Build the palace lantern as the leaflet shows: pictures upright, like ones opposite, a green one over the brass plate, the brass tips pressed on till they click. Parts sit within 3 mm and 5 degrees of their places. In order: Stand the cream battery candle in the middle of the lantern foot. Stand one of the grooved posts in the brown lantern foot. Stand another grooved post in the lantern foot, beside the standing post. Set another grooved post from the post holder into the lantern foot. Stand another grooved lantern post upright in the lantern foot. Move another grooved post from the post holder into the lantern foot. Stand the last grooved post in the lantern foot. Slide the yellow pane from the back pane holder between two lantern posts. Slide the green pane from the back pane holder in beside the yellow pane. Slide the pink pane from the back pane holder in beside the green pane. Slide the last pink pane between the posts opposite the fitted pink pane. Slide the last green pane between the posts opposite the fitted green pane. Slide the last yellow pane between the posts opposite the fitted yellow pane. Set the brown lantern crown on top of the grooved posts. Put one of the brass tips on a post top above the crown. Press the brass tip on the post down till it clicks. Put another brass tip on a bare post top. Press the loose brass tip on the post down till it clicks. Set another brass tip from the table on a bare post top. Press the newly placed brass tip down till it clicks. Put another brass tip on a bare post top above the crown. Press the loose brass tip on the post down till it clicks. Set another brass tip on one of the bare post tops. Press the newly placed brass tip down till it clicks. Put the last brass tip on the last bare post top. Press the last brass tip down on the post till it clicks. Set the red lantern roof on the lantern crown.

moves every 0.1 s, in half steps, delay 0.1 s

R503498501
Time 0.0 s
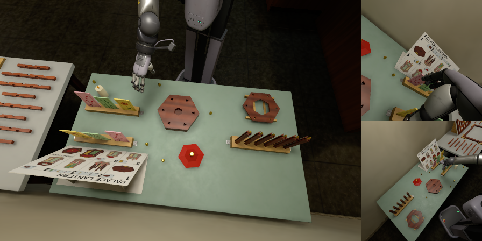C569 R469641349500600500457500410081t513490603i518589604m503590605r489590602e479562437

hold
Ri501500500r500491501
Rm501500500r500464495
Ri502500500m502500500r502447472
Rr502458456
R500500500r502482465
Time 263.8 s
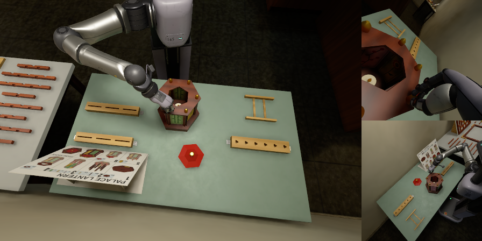C569 R488659328501600498590498457003t512530604i520543605m505547604r491535552e401615372

hold
hold
hold
R500506500t501506498m500497499
R500494500t500502500i500499500m500499500
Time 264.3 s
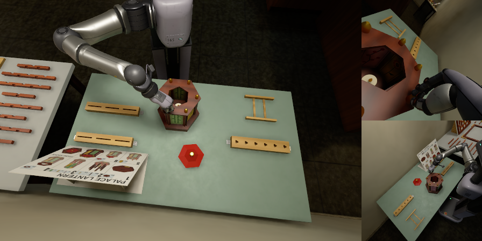C569 R488659328500600499590499457003t513530604i520544606m505547605r491535552e401615372

R502478499t500499500i500501500m500501500
R505462497t500498500i500502500m500502500
R521458477t500496500i500504500m500504500e519490478
R535470454t500489500i500514500m500511500r500500501
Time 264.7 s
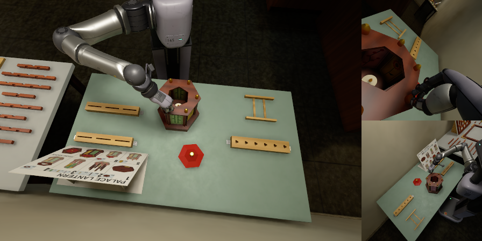C569 R489655327499600500590500457007t513528604i520546606m506549605r491535552e402613371

R551510432t500482500i500520500m500518500r500499502
R561550416i500519500m500516500r500499502
R565578409r500500502
R567590408t500496500r500500501
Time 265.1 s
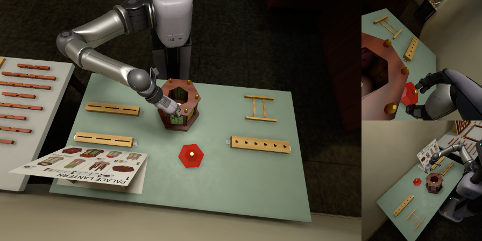C569 R497659315499600500590501457043t512512604i520567606m506567605r491534555e412614361

R567592408499498498500
R567594408
R567594408e600556448
R565594409e609566455
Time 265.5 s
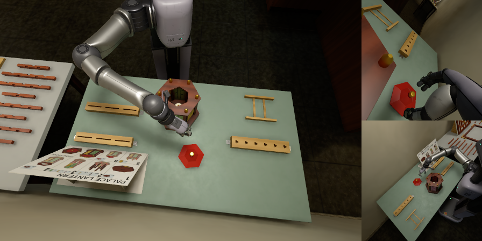C569 R506672302500600501591501458046t512510605i520568606m506568605r491534555e427619352

R563592413
R557588421
R542576443
R526562467
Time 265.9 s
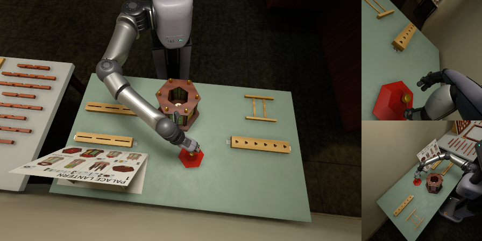C569 R515686288500600501591501458046t512510605i520568606m506568605r491534555e443630347

R512540485
hold
hold
hold
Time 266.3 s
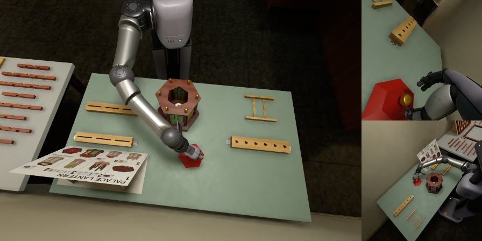C569 R517693285500600500591500458046t512510605i520568606m506568605r491534555e447633347

hold
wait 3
R499496503
hold
hold
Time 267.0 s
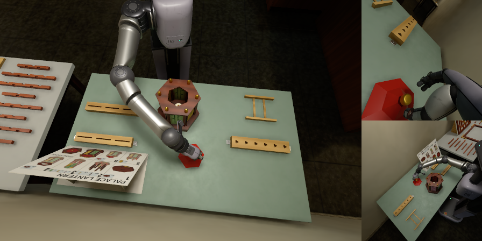C569 R517693285500600500591500458046t512510605i520568606m506568605r491534555e447633347

R499498503
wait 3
R502508503t500506500i500495500m500495500
R503518505
R503532505t500506500i500494500
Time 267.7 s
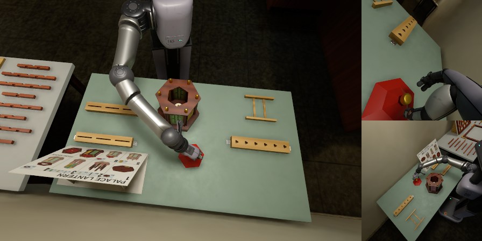C569 R517694285500600500591500458038t512514605i520564606m506565605r491534555e447633347

R504538502t500505500i500494500m500496501
R504538502t500504500i500494500m500496501
R501532502t500504500i500493500m500495500
R499522503t500504500i500493500m500494500
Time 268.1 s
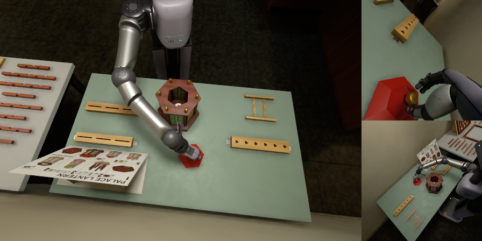C569 R517700286500600500591500458027t513519605i520557606m506560606r491534555e449636347

Rt500505500i500493500m500494500
Rt500505500i500493500m500494500
Rt500505500i500499500m500494500
Rt500500499i499501499m500494500
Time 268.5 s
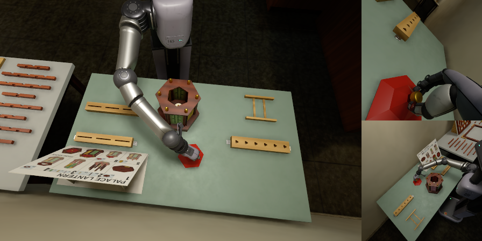C569 R517701286500600500591500458017t513523605i521551606m506554606r491534555e449637347

Rt500504499i499495499m500498499
Rt501510498i499491498m499497498r500500499
Rt501513497m499496497r500500497
hold
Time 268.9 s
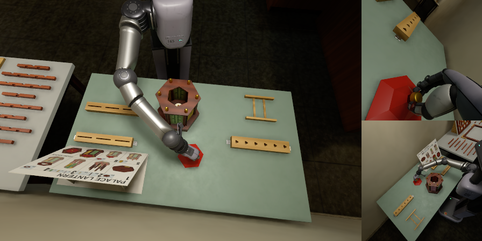C569 R517701286500600500591500458015t512523605i520550606m505552606r491534555e449637347

R501496502t501513497m500495498r500500498
R501484502r500500498
R501466502500498500500i498492497r500500498
R503438501500496500500t502513496r500500498
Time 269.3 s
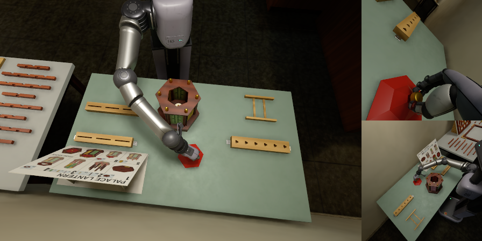C569 R517701286500600500591500458015t512524605i521550606m505552605r491534551e449636347

R501412502500494500500r500500498
R502386503500492500500t502514496m500494498r500501498e482450497
R502366503500490500500t502515495i498491497m500493497r500501498e483442499
R502354503498488501500t503516495e489442498
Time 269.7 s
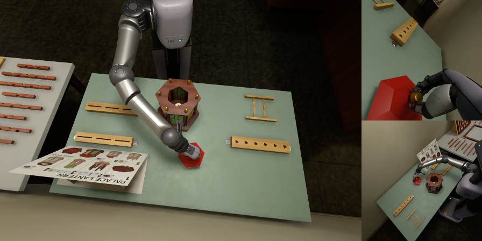C569 R517687286500600500592500461014t512524605i520550606m505552605r491534549e446629347

R502348506500488500500r500501499
R498350515500486500500r500501499
R494352528500486500500
R488360548500486500500
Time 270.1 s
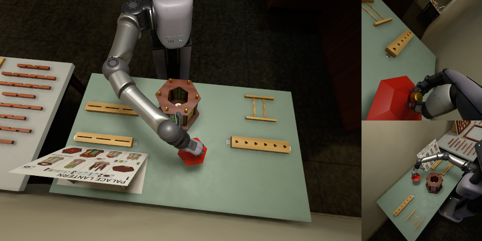C569 R517665286500600500594500467014t513524605i520550606m505552605r491536547e444618347

R482370568500488500500
R475390592500488500500e431450525
R469410612500488500500e418462531
R465436627500488500500e410472538
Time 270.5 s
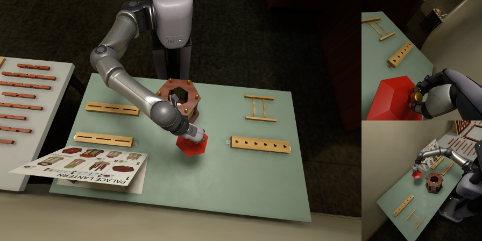C569 R514645297500600500596500474014t513524605i520550606m505552605r491536547e435609350

R462456638501488502500e406484543
R461472643501488502500
R460482646501488502500
R460488646500486500500
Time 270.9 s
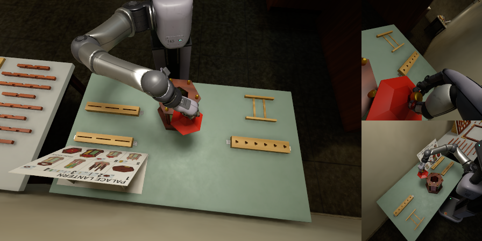C569 R507638320499600499598500481014t513524605i520550606m505552605r491536547e420607357

R461496643502486499500i498490496
R465522627502488499500
R472548605503488501500e446526539
R483562570e463534524
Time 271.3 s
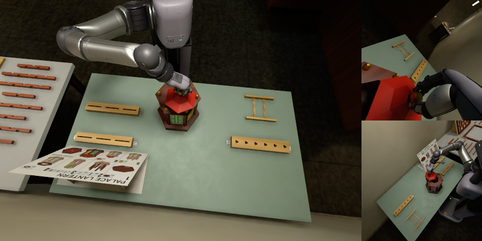C569 R502638339500600499599500487014t513524605i521549606m505552605r491536547e409607366

R493558538e480530510
R498540515e489520505
R502522506500498500500e497508502
hold
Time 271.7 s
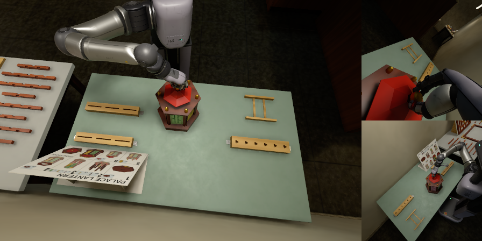C569 R500647345500600500599500490014t513524605i521549606m505552605r491536547e407611367

hold
hold
hold
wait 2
R503498501
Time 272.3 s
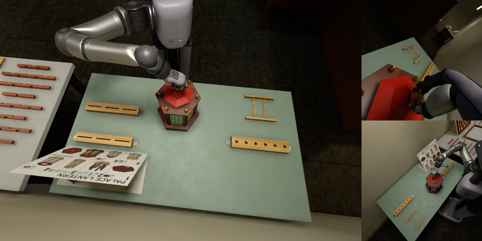C569 R500648345500600500600500490014t513524605i521549606m505552605r491536547e407611367

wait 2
R503502501
R504506500
R504510500
R504512500501502502500
R503514501
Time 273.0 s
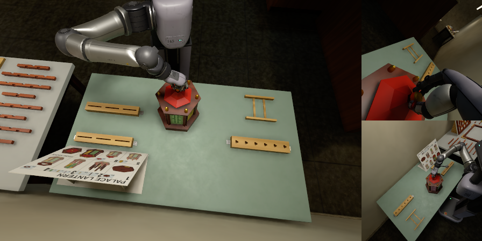C569 R501649345500600500599500490014t513524605i521549606m505552605r491536547e407612367

R504514502
R504514502
R501512502
R501508502i497489496m500494498
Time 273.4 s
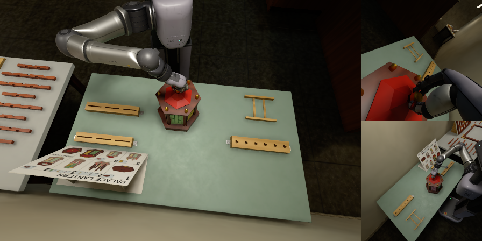C569 R501651345499600500599501489014t513524605i521549606m505552605r491536547e407612366

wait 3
Rt502512497i499491497m500495498
R503498501t501505499i500497499m500498499
R503496501t500499500i500501500m500501500
R503492501t500498500i499502500m500502500
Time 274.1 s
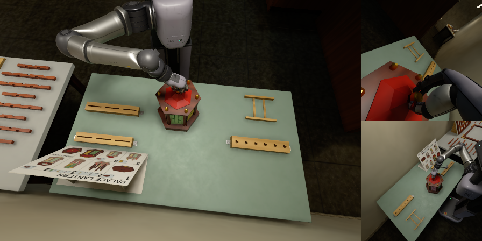C569 R501652345499600500599501489017t512522605i520551606m506553606r491536547e407612366

R503480501t500497500i499503500m500503500
R501464502t500497500i499504500m500504500
R498442501t500491500i500513500m500511500r500499503
R490428499t500489500i500516500m500513500r500498505
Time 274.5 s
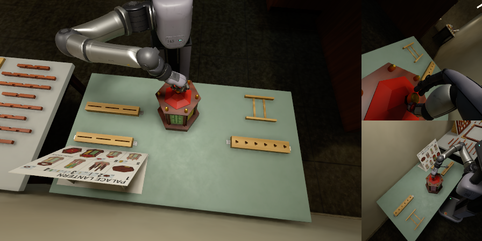C569 R500646345499600500599501489032t512516605i519560606m506561606r491535549e407610367

R459428495r500498505
R424436489i500505499r500499505
R393448485502500499500t500499500
R378454483
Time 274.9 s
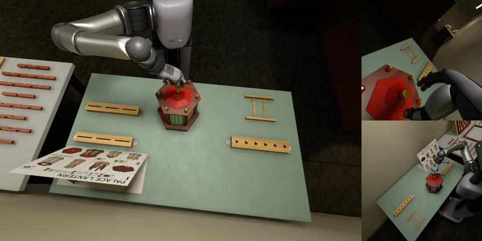C569 R489636343500600500599500489046t512510605i519568605m506568606r491533555e402609373

R373458479m499500500
R373460479r500500501
R373460479500498500500
R372462482
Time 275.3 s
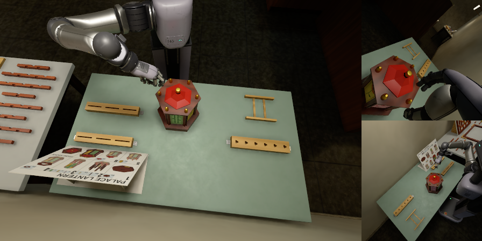C569 R469630340500600501599500489046t512510605i519568605m505568606r491533556e394613383

R378464483
R388468484500500500500
R414486488
R442502492
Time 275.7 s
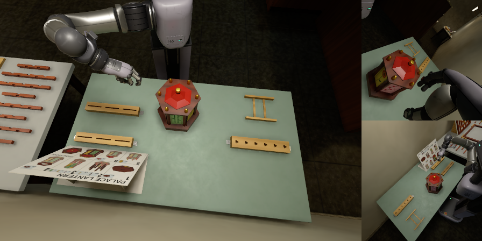C569 R453626337501600501599499490046t512510605i519568605m505568606r491534556e391615390

R472510497
R489508498
hold
hold
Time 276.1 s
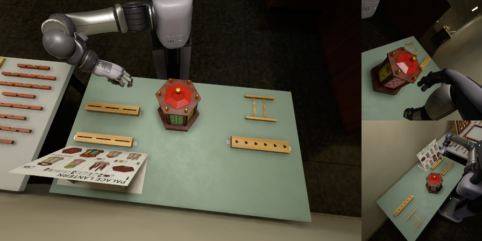C569 R449627337500600501599500490046t512510605i519568605m505568606r491534556e390616392

hold
hold
hold
hold
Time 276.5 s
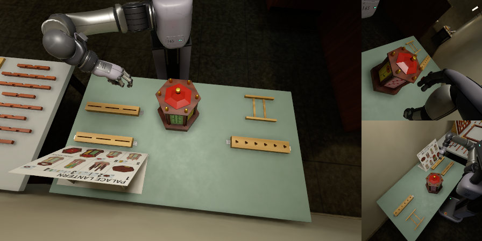C569 R449627337500600501599500490046t512510605i519568605m505568606r491534556e390616392

hold
hold
hold
hold
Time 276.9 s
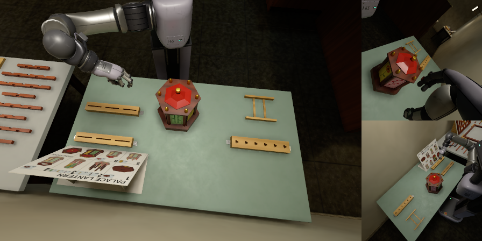C569 R449627337500600501599500490046t512510605i519568605m505568606r491534556e390616392

done
